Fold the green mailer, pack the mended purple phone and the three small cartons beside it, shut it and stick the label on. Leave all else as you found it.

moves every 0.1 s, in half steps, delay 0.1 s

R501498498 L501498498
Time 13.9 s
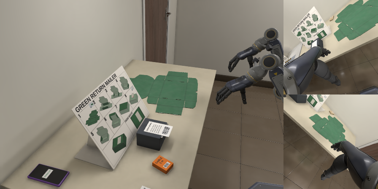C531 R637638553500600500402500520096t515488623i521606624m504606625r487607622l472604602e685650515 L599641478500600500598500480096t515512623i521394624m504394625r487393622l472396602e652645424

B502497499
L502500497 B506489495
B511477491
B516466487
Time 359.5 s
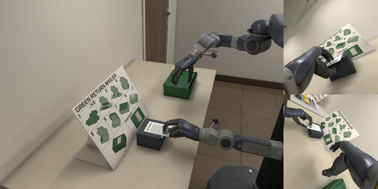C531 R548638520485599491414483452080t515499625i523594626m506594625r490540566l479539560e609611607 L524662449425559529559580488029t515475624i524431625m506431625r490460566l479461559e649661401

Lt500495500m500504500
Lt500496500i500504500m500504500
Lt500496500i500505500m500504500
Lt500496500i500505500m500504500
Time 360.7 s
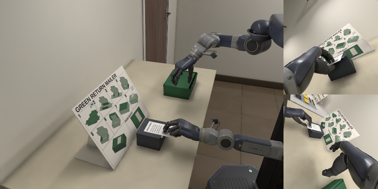C531 R548638520485599491414483452080t515499625i523594626m506594625r490540566l479539560e609611607 L524662449425559529559580488007t515460624i523440625m506437625r490460566l479461559e649661401

Lt500498499i500502500m500502500
Lt500493497i500505499m500504499r500500498l500500498
Lt501493497i499506498m500505498r500500497
Lt501491497i499507498m500506498r500500497l501500497
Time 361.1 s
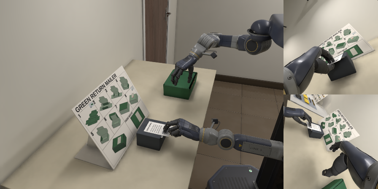C531 R548638520485599491414483452080t515499625i523594626m506594625r490540566l479539560e609611607 L524662449425559529558580489002t516456623i524441625m507438625r490460564l479461558e649661401

L500498500i499508497m499507497r500500497
L496478502t501492497m499507497r500500497l501499498
L491458504i499508497m499507497r500500497l500500498
L491448504t501492497m500504499r500500497l500500498
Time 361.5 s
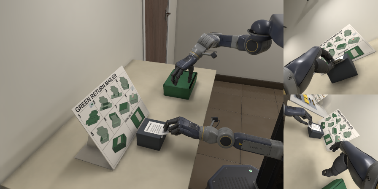C531 R548638520485599491414483452080t515499625i523594626m506594625r490540566l479539560e609611607 L523658449425559529559580488000t516454623i524443624m506441624r490460561l479460555e648661401

L493444503l500500498
L493444503r500499497l500499498
L496444502l500499498
L502444501
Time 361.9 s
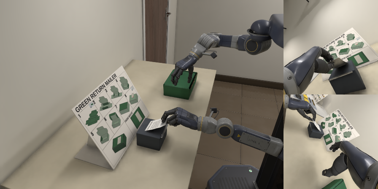C531 R548638520485599491414483452080t515499625i523594626m506594625r490540566l479539560e609611607 L521645450425559529559580488000t516454623i524444624m506441624r490459558l478460552e641659398

L508446498m500504498r500499499l500499499
L517450494l500499499
L527452490t500493497r500499499
L533456487r499499499
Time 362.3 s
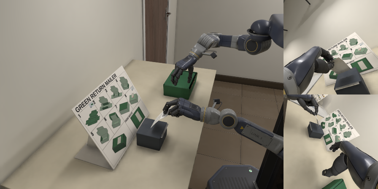C531 R548638520485599491414483452080t515499625i523594626m506594625r490540566l479539560e609611607 L523635449425559529559580488000t516454623i524444624m506442624r490459557l478459551e639657395

L536464486
L524480491
hold
hold
